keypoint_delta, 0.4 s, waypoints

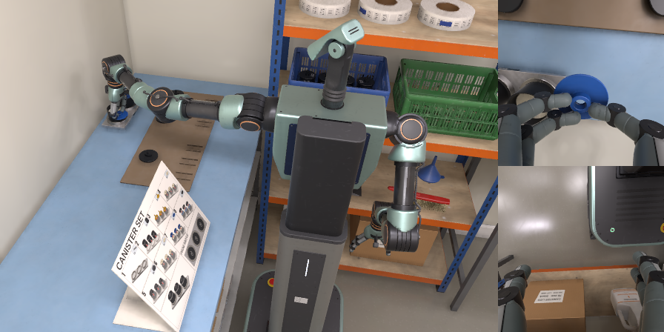R 545 1490 1200, 0 100 1, -99 0 17, 126, tips 0 -75 146, 12 74 147, -12 74 147. L -498 1108 1563, -10 99 6, -12 4 -99, 13, tips 0 17 130, 12 -18 130, -12 -7 131. Base. Camera 2070, 2 66 75, 100 -3 0

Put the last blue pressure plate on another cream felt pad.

R500500501500500499500500498 L491496499500499511499500486t500498499i500502499m500501499 B501500500
